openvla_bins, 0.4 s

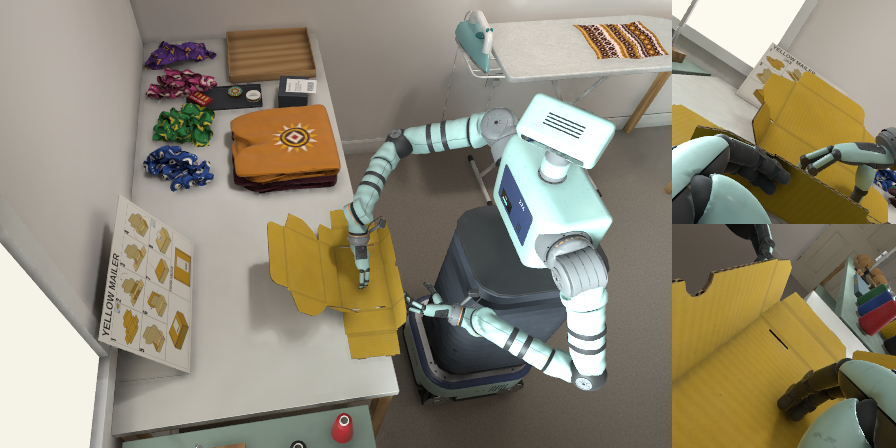R 78 152 1569, -4 60 80, 9 80 -59, 64, tips 13 0 104, 18 76 105, 3 77 105. L 233 193 1508, -52 -61 60, 85 -36 38, 66, tips 13 -1 104, 18 -78 106, 3 -81 105. Base. Camera 1368, 4 -59 -81

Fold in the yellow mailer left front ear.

128 128 128 128 128 128 199 128 127 129 128 128 128 128 128 128 141 168 117 84 135 128 204 128 128 128 128 128 128 129 131 128 128 128 128
